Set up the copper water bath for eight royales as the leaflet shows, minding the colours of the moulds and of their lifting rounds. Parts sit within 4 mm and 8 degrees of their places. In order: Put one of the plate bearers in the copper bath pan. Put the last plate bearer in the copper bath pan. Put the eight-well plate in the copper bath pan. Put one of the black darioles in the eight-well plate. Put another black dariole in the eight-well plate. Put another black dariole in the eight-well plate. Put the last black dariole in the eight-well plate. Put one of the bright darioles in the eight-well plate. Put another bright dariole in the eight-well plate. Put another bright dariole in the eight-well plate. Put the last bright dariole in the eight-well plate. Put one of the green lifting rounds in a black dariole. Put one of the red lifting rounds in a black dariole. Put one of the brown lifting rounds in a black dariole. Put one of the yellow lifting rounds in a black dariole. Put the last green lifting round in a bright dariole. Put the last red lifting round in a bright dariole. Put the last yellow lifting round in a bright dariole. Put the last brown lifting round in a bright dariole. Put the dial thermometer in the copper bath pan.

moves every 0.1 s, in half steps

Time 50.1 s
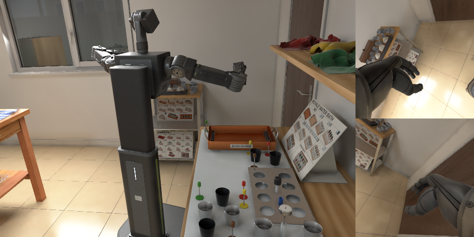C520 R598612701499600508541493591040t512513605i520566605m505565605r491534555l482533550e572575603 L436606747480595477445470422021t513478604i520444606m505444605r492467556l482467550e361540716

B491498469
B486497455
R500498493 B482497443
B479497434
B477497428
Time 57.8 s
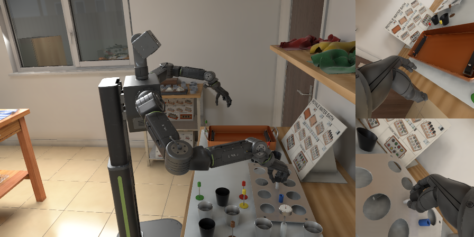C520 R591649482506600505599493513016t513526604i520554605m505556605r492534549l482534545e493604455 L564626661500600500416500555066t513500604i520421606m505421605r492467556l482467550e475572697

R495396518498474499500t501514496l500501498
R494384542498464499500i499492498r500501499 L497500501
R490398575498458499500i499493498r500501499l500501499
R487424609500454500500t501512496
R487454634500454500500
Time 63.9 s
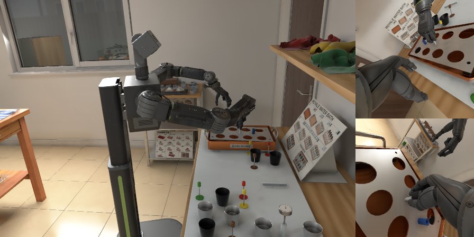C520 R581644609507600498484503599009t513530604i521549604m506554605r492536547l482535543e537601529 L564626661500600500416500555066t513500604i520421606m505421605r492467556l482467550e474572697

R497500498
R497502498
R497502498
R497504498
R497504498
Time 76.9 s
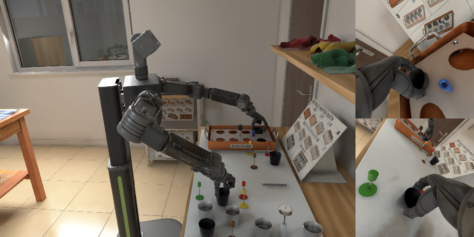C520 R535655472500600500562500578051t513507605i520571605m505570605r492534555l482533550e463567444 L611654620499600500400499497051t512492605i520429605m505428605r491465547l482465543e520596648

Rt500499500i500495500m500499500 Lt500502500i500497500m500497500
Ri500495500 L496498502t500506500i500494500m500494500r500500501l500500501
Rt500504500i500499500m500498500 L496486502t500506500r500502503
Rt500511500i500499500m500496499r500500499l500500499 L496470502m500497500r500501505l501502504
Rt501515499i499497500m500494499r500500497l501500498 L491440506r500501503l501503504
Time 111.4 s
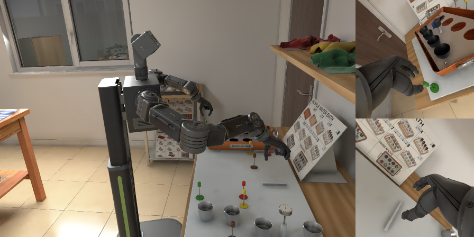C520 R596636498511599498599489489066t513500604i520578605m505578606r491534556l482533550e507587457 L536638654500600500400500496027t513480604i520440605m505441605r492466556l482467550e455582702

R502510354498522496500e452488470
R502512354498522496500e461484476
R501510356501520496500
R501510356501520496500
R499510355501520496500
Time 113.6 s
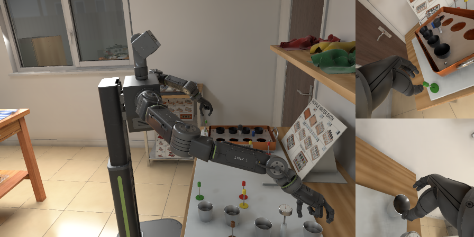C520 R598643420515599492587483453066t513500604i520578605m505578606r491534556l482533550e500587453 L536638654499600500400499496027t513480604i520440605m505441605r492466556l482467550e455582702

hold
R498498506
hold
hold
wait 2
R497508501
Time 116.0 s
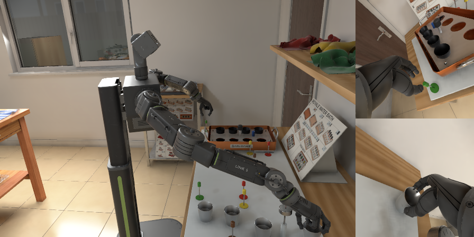C520 R598655421516598492587482453048t513510605i520571606m505571605r492534551l482533546e503592456 L536638654499600500400499496027t513480604i520440605m505441605r492466556l482467550e455582702

R497480501e501486496
R498466503500498500500r500500498l500500498
R498440513
R499420533500496500500
R502422569500494500500r500501499l500501499
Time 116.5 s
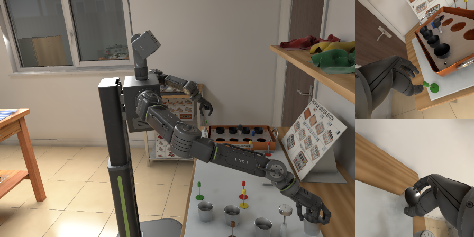C520 R598645424516598492587482454048t513510605i520571606m505571605r492534549l482534544e500588454 L536638654499600500400499496027t513480604i520440605m505441605r492466556l482467550e455582702

R503436603500492500500
R503458628500492500500
R504474640502492501500
R505484646502492501500r500501499l500501499
R506488649502492501500
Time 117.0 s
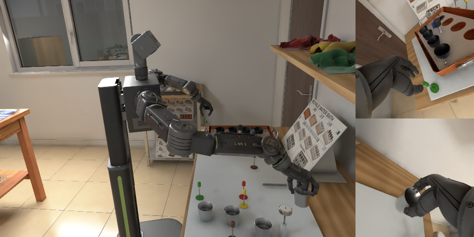C520 R600638449516598493590483459048t513510605i520571606m505571605r492535547l482535543e497585452 L536638654499600500400499496027t513480604i520440605m505441605r492466556l482467550e455582702

R506490649500492500500
R504490648500492500500e535504519
R504488648502490501500
R505488646502490501500
R505488646502490501500
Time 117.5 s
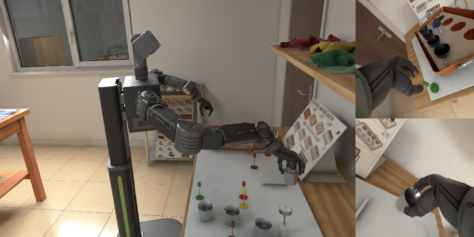C520 R601637478516599494592483464048t513510605i520571606m505571605r492536547l481535542e504586455 L536638654499600500400499496027t513480604i520440605m505441605r492466556l482467550e455582702

R505488646500492500500
R505488646500492500500
R504488648500492500500e567512558
R505488646502492501500e568510563
R505488646502492501500e568506568
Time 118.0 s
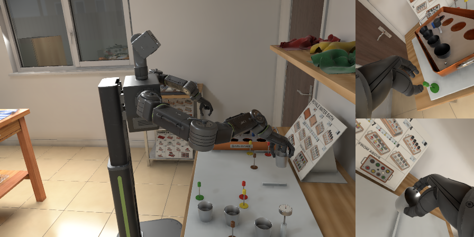C520 R603634508516599495594483469048t513510605i520571606m505571605r492536547l481535542e515589465 L536638654500600500400500496027t513480604i520440605m505441605r492466556l482467550e455582702

R503490645502492501500e568508575
R503488645500492500500e566506581
R503488645500492500500e568488589
R505490646500492500500e566470595
R505488646500492500500e563450600
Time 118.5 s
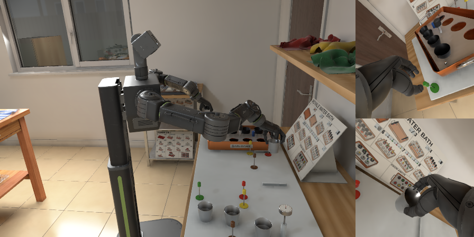C520 R604633537515599496595484474048t513510605i520571606m505571605r492536547l481535542e529588481 L536638654499600500400499496027t513480604i520440605m505441605r492466556l482467550e455582702

R503488645502490501500e560438611
R505486643500492500500e550434618 Le502500501
R506486641500492500500e542434627
R506486641500492500500e532450631
R503488642500492500500e523464637
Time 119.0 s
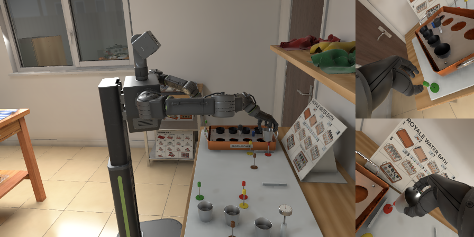C520 R606631566515599496597485480048t513510605i520571606m505571605r492536547l481535542e539576504 L536638654499600500400499496027t513480604i520440605m505441605r492466556l482467550e455582702

R503492642501492498500e515484638
R504502638501492498500e506502637
R504530616503492499500e500526618
R501556588503492499500
R500566553
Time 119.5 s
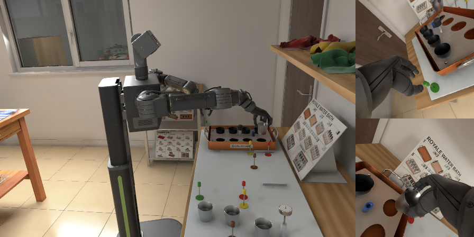C520 R607636591515599498598485485048t513510605i520571606m505571605r492536547l481535542e541576529 L536638655499600500400499496027t513480604i520440605m505441605r492466556l482467550e455582702

R499556523501496498500
R498536506
hold
hold
hold
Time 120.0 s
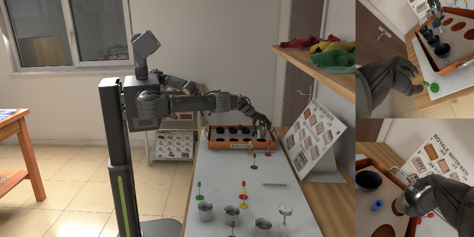C520 R607642593515599498598484486048t513510605i520571606m505571605r492536547l481535542e540581533 L536638654500600500400500496027t513480604i520440605m505441605r492466556l482467550e455582702

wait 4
R498498496
R497498493
hold
R497498493
hold
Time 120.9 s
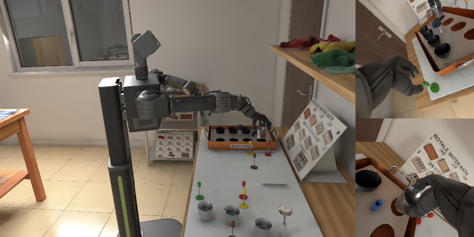C520 R607642592515599498598484486048t513510605i520571606m505571605r492536547l481535542e540581532 L536638654500600500400500496027t513480604i520440605m505441605r492466556l482467550e455582702

hold
hold
R497508498
R497518498
R497538498
R498552496
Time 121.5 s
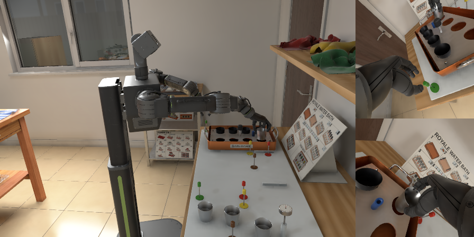C520 R607644592515599498598485486048t513510605i520571606m505571605r492536547l481535542e540583533 L536638654500600500400500496027t513480604i520440605m505441605r492466556l482467550e455582702

R498552496
R497544498t501509499i500495499m500495499
R498530499t500503500i500498500m500498500
R498520499t500499500i500501500m500501500
Rt500499500i500502500m500502500
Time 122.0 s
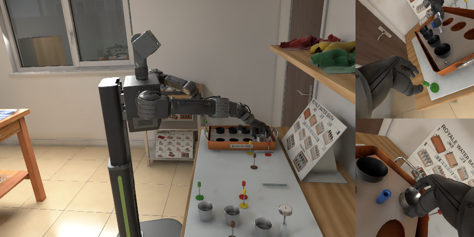C520 R607653592515599498598485486050t513508605i520571605m505571605r492536547l481535542e539588535 L536638654500600500400500496027t513480604i520440605m505441605r492466556l482467550e455582702

Rt500499500i500502500m500502500
Rt500498500i500503500m500503500
R497496498t500494500i500506500m500505500r500500501l500499501
R497486498t500494500i500504500m500505500r500498503l501498502
R498468496t500497500i500501500m500502500r500499505l500499503
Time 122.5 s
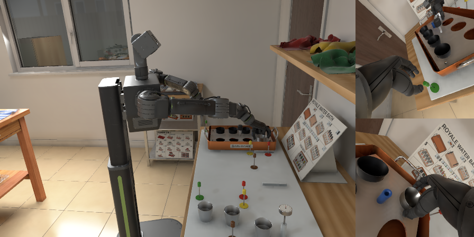C520 R607653592515599498598484486061t513503605i520577605m505577605r492535548l482534543e539588535 L536638654500600500400500496027t513480604i520440605m505441605r492466556l482467550e455582702

R496436488502504501500t500497500i500501500m500502500r500499503l501499505
R492412473502506501500r500500502
R481414439502510504500r500500502l500500503
R473430404501514503500e509436405 Le502500501
R464454374502516504500r500500502l500500501e501436385
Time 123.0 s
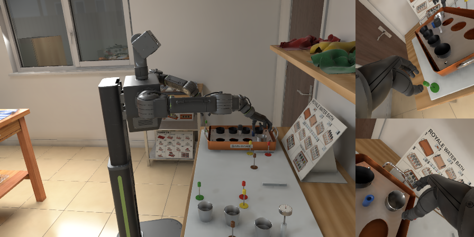C520 R605640585515599498597485481066t513500605i520578605m505578605r492534553l482533549e541580524 L536638655500600500400500496027t513480604i520440605m505441605r492466556l482467550e455582702

R461470358502516504500l500500501e493454375
R458482351501516506500r500500502e484470371
R458486351501516506500
R458486351501516506500l501499501
R458486351501516506500
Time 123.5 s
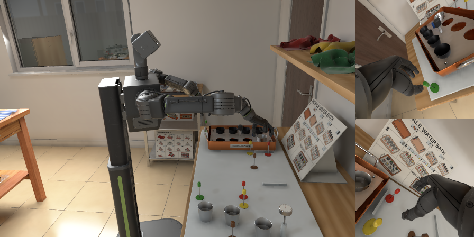C520 R597635557513599499595488471066t513500605i520578605m505579605r492534555l482533550e537573498 L536638654500600500400500496027t513480604i520440605m505441605r492466556l482467550e455582702

R457486350499516504500e449484383
R458486351499518504500
R457488353501518506500
R457488353501516506500
R457488353501516506500
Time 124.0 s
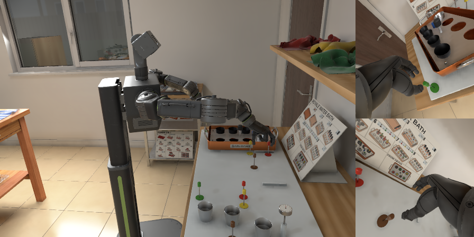C520 R589632528510600498591490460066t513500605i520578605m505579605r492534555l483533550e525571475 L536638654500600500400499496027t513480604i520440605m505441605r492466556l482467550e455582702

R458486351499516504500e411502403
R458486351499516504500e407502413
R457486353501516506500
R456488354501516506500
R456486354502518504500
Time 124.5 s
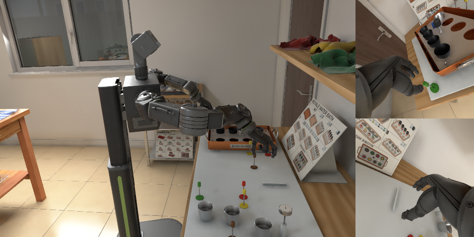C520 R581630498507600498587493451066t513500605i520578605m505579605r492534555l483533550e506572456 L536638654500600500400500496027t513480604i520440605m505441605r492466556l482467550e455582702

R459486354501518503500
R459486354501516503500
R458486355501516503500
R458486355501516503500
R458486355499516504500
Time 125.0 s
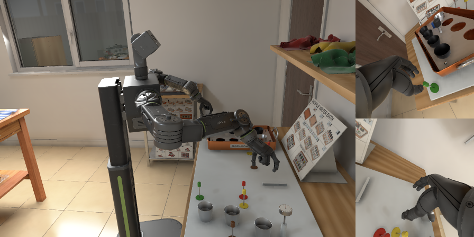C520 R573627469504600499581496441066t513500605i520578605m505579605r492534555l483533550e485577447 L536638654500600500400500496027t513480604i520440605m505441605r492466556l482467550e455582702

R458486355499516504500
R458486355499516504500e432522490
R458490355501516503500e442522492
R459508361501516503500e455522496
R462532370501516503500
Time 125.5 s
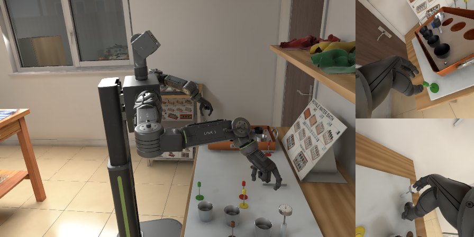C520 R565625440502600500574499433066t513500605i520578605m505579605r492534555l483533550e471582444 L536638654500600500400500496027t513480604i520440605m505441605r492466556l482467550e455582702

R471566401501516503500
R479588435501514503500
R488586468499512502500
R495568487
R497540498
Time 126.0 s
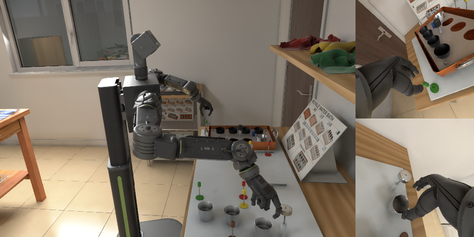C520 R561640426500600500568500426066t513500605i520578605m505579605r492534555l483533550e470582444 L536638654499600500400499496027t513480604i520440605m505441605r492466556l482467550e455582702

R497518501500502500500
hold
hold
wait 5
R498498503
R498498506
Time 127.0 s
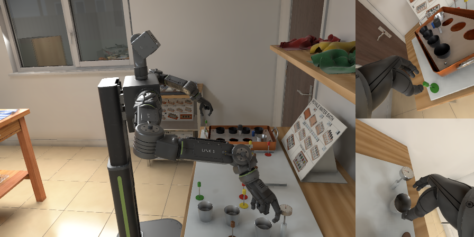C520 R561642426499600500567501426066t513500605i520578605m505579605r492534555l483533550e471582444 L536638654499600500400499496027t513480604i520440605m505441605r492466556l482467550e455582702

hold
R498498503
hold
hold
R497510501
R497522501498500499500
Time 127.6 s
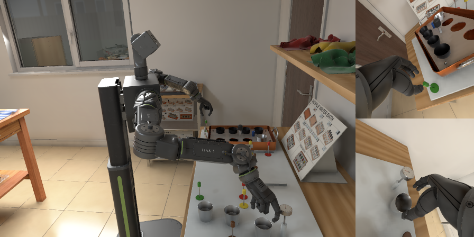C520 R561643427499600500567501426066t513500605i520578605m505579605r492534555l483533550e471582444 L536638654499600500400499496027t513480604i520440605m505441605r492466556l482467550e455582702

R497544501
R497560501t500502500i500498500m500497500
R496560499t500504500i500496500m500495500
R497550501t500504500i500495500m500495500
R497530501t500504500i500495500m500495500
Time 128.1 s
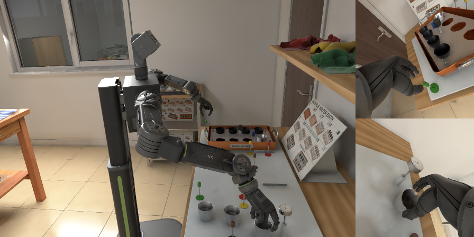C520 R561653427500600500567500426059t513503605i520575605m505574605r492534555l483533550e474582445 L536638654499600500400499496027t513480604i520440605m505441605r492466556l482467550e455582702

Rt500504500i500495500m500495500
Rt500504500i500495500m500495500
Rt500504500i500495500m500495500
Rt500501500i500495500m500495500
Rt500502500i500499500m500499500
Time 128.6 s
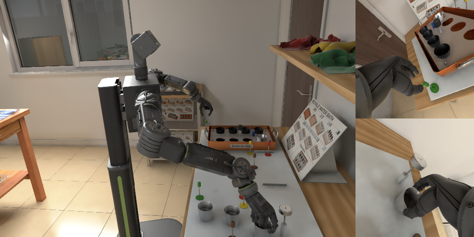C520 R561655427500600500567500426050t513506605i520568606m505568605r492534555l483533550e475582445 L536638654499600500400500496027t513480604i520440605m505441605r492466556l482467550e455582702

Rt500508500i499498500m500498500r500500499l500500499
Rt500514499i499497499m500497499r500500497l500500498
Ri499496500m500495499
Rt501513499i500493499m500493498l501500498
R497496501r500500498l501500498
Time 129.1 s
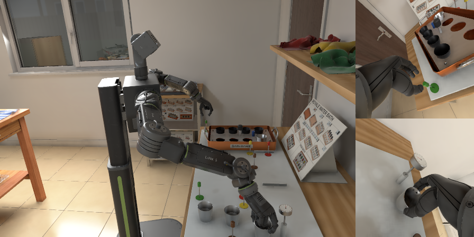C520 R561655427500600500567500426048t513508604i520568605m505569605r492534552l483533548e475582445 L536638654499600500400499496027t513480604i520440605m505441605r492466556l482467550e455582702

R497490501r500500498
R497480501t500513499m500493499r500500498l500500498
R499464502
R499434502500496500500r500500498l500500498
R499404502501492498500
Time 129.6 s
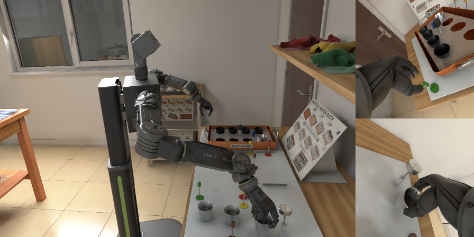C520 R561648427500600500568500426047t513508605i520568605m505568605r492534550l483533545e473582444 L536638654499600500400499496027t513480604i520440605m505441605r492466556l482467550e455582702

R498380506501490498500
R499372516500488500500t501513499i499494500r499501498l500501499
R500398553500486500500
R503436596500484500500
R505470629500484500500
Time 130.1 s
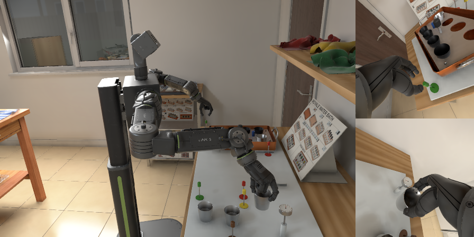C520 R562629436501600500574499433048t513508605i520568605m505568605r491535548l482534544e468581444 L536638654499600500400499496027t513480604i520440605m505441605r492466556l482467550e455582702

R506490644500484500500r500501499l500501499
R506498649500486500500
R505500650502486501500
R506502651502486501500
R505502653502484501500
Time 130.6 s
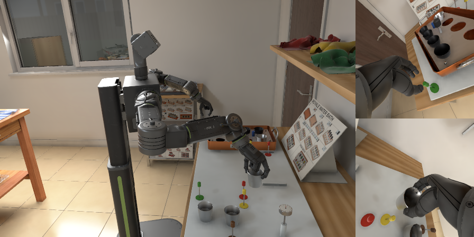C520 R563628465500600499580499440048t513508605i520568605m505568605r492535547l482535543e475579445 L536638654499600500400499496027t513480604i520440605m505441605r492466556l482467550e455582701

R505502653502484501500
R503502652502484501500
R505502650502484501500e600472531 Le502500501
R505502650502486501500e608456544
R506500649500486500500e612438552
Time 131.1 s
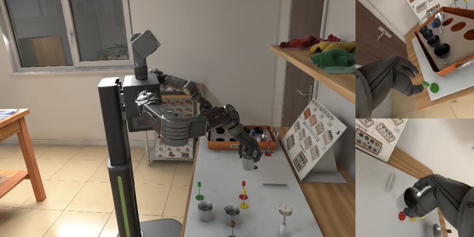C520 R565629496500600500586500449048t513508605i520568605m505568605r492535547l482535543e493575449 L536638654499600500400499496027t513480604i520440605m505441605r492466556l482467550e455582701

R503500645500486500500e614430567
R503498645500486500500e614432582
R504498648500484500500e613424601
R504500648500484500500e607422616
R504500648502484501500e597420631
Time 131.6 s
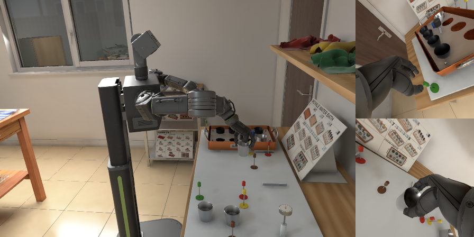C520 R566629525500600499591499458048t513508605i520568605m505568605r492535547l482535543e516561466 L536638654499600500400499496027t513480604i520440605m505441605r492466556l482467550e455582701

R505500646502486501500e586432638
R504500648502486501500e572442643
R504500648501486498500e561456645
R504500648501484498500e550472640
R504500648501484498500e541486636
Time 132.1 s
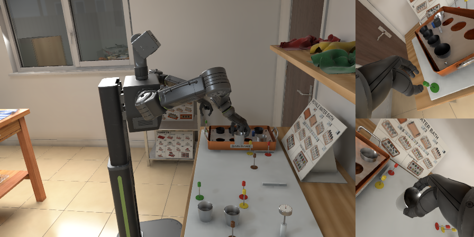C520 R568630555500600499595500467048t513508605i520568605m505568605r492535547l482535543e531550495 L536638654499600500400499496027t513480604i520440605m505441605r492466556l482467550e455582701

R504500648503484499500e527484642
R504500648503484499500e520492639
R505500646503484499500e513502634
R505500646502484501500
R504506640503486499500
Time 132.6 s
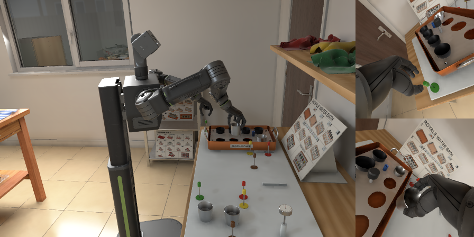C520 R569630585500600499597500478048t513508605i520568605m505568605r492535547l482535543e535548522 L536638655499600500400499496027t513480604i520440605m505441605r492466556l482467550e455582701

R504534612503486499500
R502562576501486498500
R501570537
R501560513501492498500
R500536500
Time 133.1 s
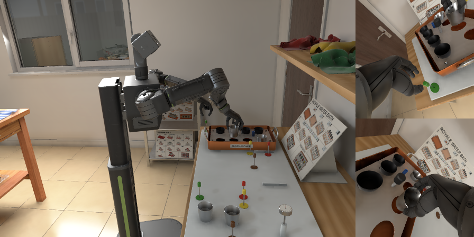C520 R570641598500600499599500485048t513508605i520568605m505568605r492535547l482535543e537558536 L536638654499600500400499496027t513480604i520440605m505441605r492466556l482467550e455582701

hold
hold
hold
hold
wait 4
R499500494
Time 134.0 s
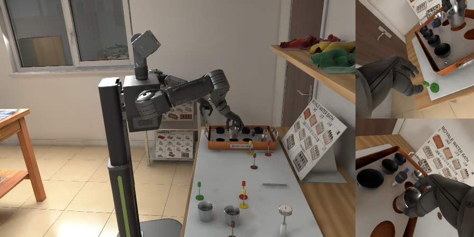C520 R570642598500600500599500485048t513508605i520568605m505568605r492535547l482535543e537560536 L536638654500600500400500496027t513480604i520440605m505441605r492466556l482467550e455582701

hold
hold
hold
hold
R497506498501500498500
R495516497503498495500
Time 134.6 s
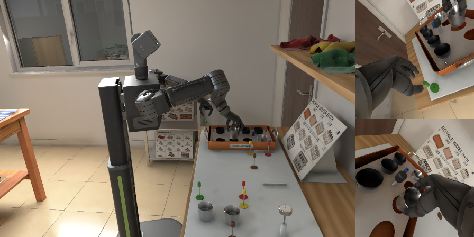C520 R570643598501600500599499486048t513508605i520568605m505568605r492535547l482535543e537560536 L536638654500600500400500496027t513480604i520440605m505441605r492466556l482467550e455582701

R495536497
R495550497
R497552498
R497544498t500510499i499495499m500495499r500501500e506542502
R498530496t500503500i500498500m500498500r500501500
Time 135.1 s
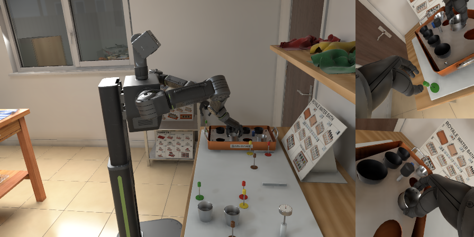C520 R570652598502600501599498486048t513508604i520568605m505568605r492536547l482535543e538566537 L536638655499600500400499496027t513480604i520440605m505441605r492466556l482467550e455582701

R498518496t500499500i500501500m500501500r500499500
Rt500499500i500502500r500499500
Rt500499500i500502500m500502500
R498500499t500498500i500503500m500503500
R498498499t500495500i500506500m500506500r500500501l500500501
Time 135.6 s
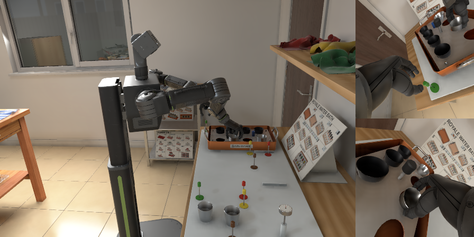C520 R570654597502600501599498486054t513505604i520572605m505572605r492535547l482535543e539569536 L536638654500600500400500496027t513480604i520440605m505441605r492466556l482467550e455582701

R498486499t500495500i500507500m500507500r500498502l501498502
R498470496t500499500i500503500m500503500r500499505l500499504
R496440488500498500500t500498500i500503500m500503500r500499503l500499503
R492418476500494500500m500502500r500500502
R484424441500488500500r500501503l500500501e496434427
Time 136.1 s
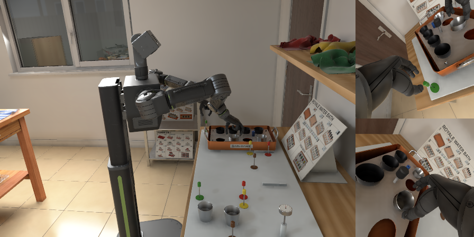C520 R569645595502600501599498488065t513500605i520578605m505578605r492534551l482533547e539564533 L536638655499600500400499496027t513480604i520440605m505441605r492466556l482467550e455582701

R476444404500484500500l500500501e493436399
R470472373499482502500r500501503l501500501e491452378
R465488358499482502500r500500502l501500501e485466365
R463498354499482502500l500500501
R463502354499482502500r500499501l500500501e469510339
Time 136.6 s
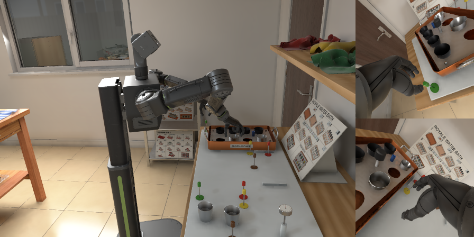C520 R564639571503600501600497500066t513500605i520578605m505578605r492534555l482533548e537554510 L536638654500600500400500496027t513480604i520440605m505441605r492466556l482467550e455582701

R462504356501482503500l500500502e455542320
R463506354501482503500e434568308
R462506353499482502500e409580306
R460504355499482502500e385586321
R458504355497482501500e360580333
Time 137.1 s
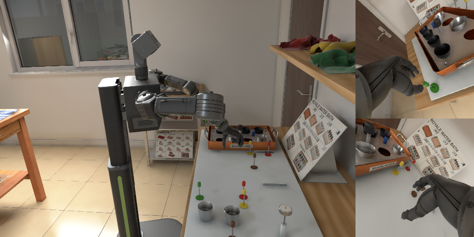C520 R557640542501600502599499513066t513500605i520578605m505578605r492534556l482533550e523566472 L536638654500600500400500496027t513480604i520440605m505441605r492466556l482467550e455582702

R454504358499482502500e338574354
R451504358497484501500e322562375
R447504360497484501500
R444502361498484499500
R439502365500482500500
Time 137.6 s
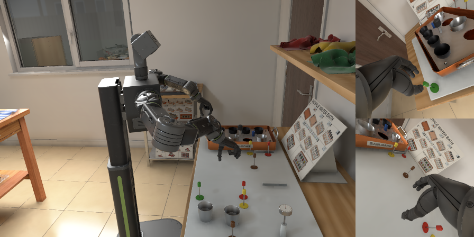C520 R547641514501600501597499525066t513500605i520578605m505578605r492534556l482533550e487579447 L536638654500600500400500496027t513480604i520440605m505441605r492466556l482467550e455582701

R438502366500482500500
R434502369499482502500
R434504369497482501500
R433502368497482501500e346500521
R433502368498482499500e369494530
